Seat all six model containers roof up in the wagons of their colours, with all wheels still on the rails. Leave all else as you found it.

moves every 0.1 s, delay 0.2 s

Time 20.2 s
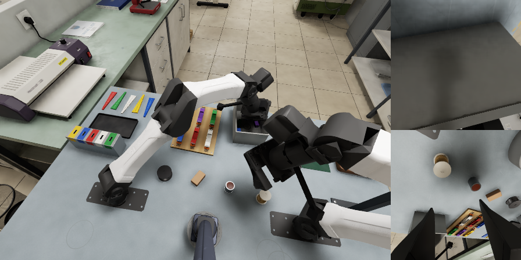C553 R544623301467591526415484450075 L558651383553584508534470589034

L501497500500500499496
hold
L501498500500500499496
hold
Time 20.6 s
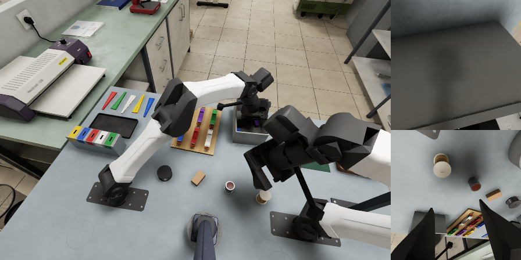C553 R544623301467591526415484450075 L558651383553584508534470589026

L501498500500500499496
hold
L501498500500500499496
hold
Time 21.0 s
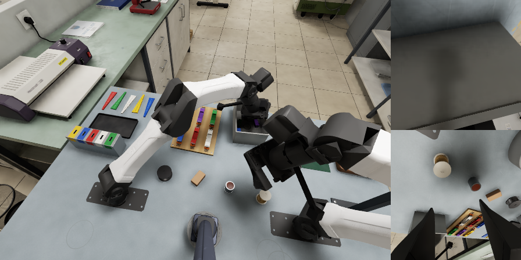C553 R544623301467591526415484450075 L558651383553584508534470589018

L501498500500500499496
hold
L501498500500500499496
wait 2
L501485501501500498500
L502472502502499497500
L500464503502498497500
L496456504503496497500
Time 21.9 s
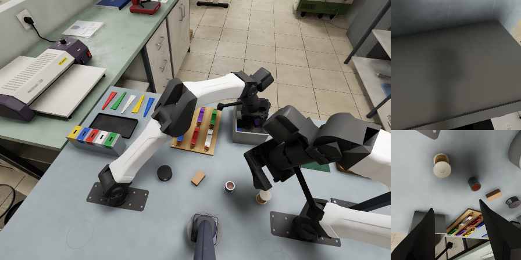C553 R544623301467591526415484450075 L558651383554584508534470589015

L489452504502492498505
L481446505503487499500
L475433510504480496500
L471423516507473492500
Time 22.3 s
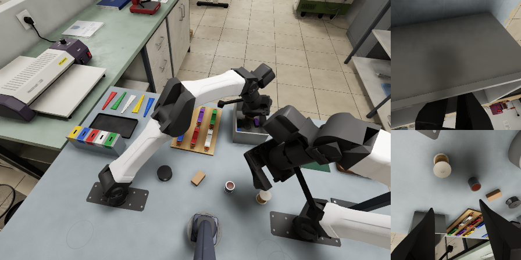C553 R544623301467591526415484450075 L557645384554584510531469590014

L463425521507466490500
L451439523504460489500
L438462526500453488500
L425484526495446488500
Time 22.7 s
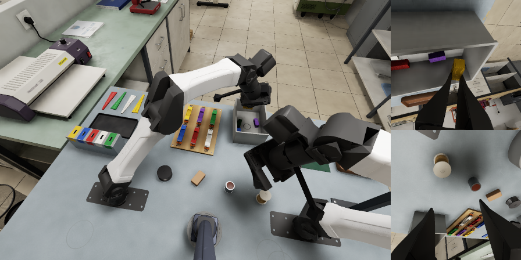C553 R544623301467591526415484450075 L550628386554580525511464593014

L416499522491441487500
L412505518488437486500
L414504514488435484500
L420501510488434483500
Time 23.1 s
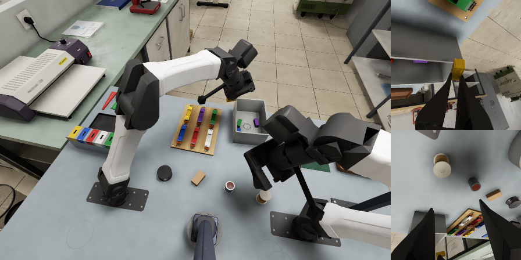C553 R544623301467591526415484450075 L528629390543580540469471591014

L423503505488434483500
L426509500487436485500
L434520501486440487500
L445531503487447490500
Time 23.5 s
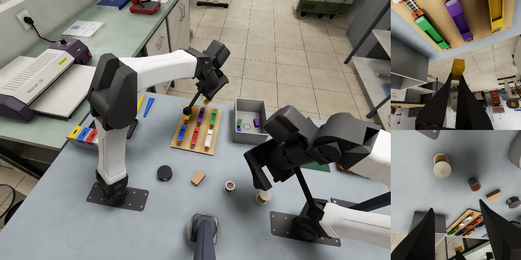C553 R544623301467591526415484450075 L507631392527582550425486564014

L459538504489458493500
L471540503492469495500
L482537501494480497500
L490533501497489499500
